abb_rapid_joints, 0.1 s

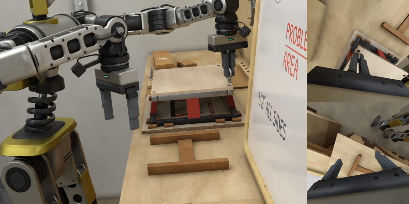R joints 94 73 -82 121 97 -99 -1, 360 -301 163, 0 0 -100, -77 64 0, 99. L joints 89 16 -74 55 80 -102 156, 576 131 161, 0 0 -100, -88 -48 0, 7. Torso joints 481. Base. Camera 694 -1250 492, -25 93 -28, 97 23 -10
T_ROB_R: MoveAbsJ [93.8,72.5,-82.4,120.6,96.7,-99.3,-1.3], vmax, fine, tool0;
T_ROB_R: g_MoveTo 98.9;
T_ROB_L: MoveAbsJ [88.6,16.5,-74.1,55.4,79.9,-102.1,156.3], vmax, fine, tool0;
T_ROB_L: g_MoveTo 6.7;
Set_torso [480.6];
Set_base [0.0,0.0,0.0];

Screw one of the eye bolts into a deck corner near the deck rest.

T_ROB_R: MoveAbsJ [93.6,72.6,-82.6,120.6,96.5,-99.0,-1.3], vmax, fine, tool0;
T_ROB_L: MoveAbsJ [88.7,16.9,-75.7,56.1,81.1,-100.9,158.2], vmax, fine, tool0;
T_ROB_L: g_MoveTo 0.0;
Set_torso [482.5];
